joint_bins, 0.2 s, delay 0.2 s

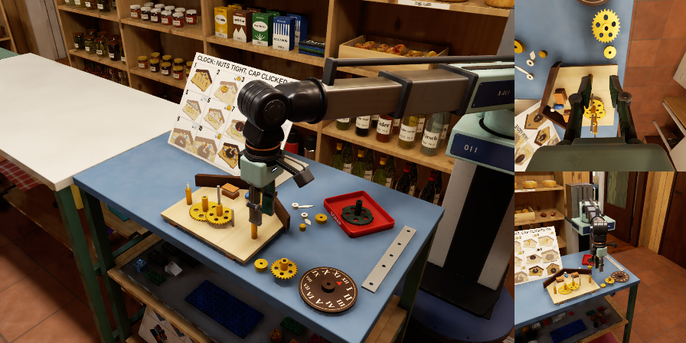R joints 23 97 174 174 0 -97 -113, 786 -318 125, 0 0 -100, 100 0 0, 28. Torso joints 584. Base. Camera 1303 66 621, -67 -52 -53, -61 79 0

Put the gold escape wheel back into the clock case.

125 123 127 127 128 133 131 75 128 128 128 128
